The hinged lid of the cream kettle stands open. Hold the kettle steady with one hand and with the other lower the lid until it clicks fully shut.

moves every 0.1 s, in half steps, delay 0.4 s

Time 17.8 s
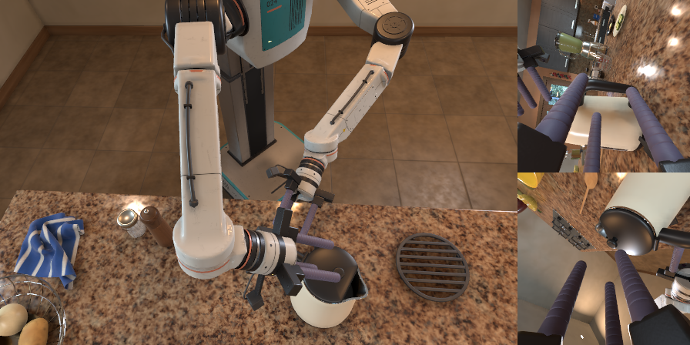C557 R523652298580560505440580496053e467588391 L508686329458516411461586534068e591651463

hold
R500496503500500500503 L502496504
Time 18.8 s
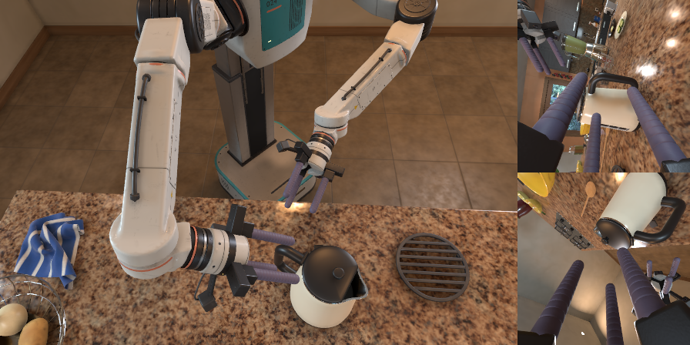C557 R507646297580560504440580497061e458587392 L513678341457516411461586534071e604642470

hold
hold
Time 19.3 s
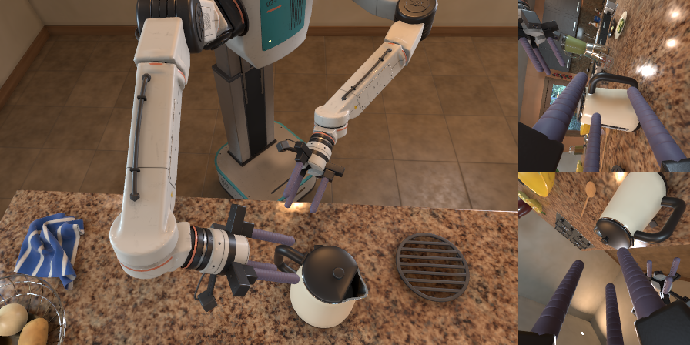C557 R507646297580560504440580497061e458587392 L513678341457516411461586534071e604642470

done
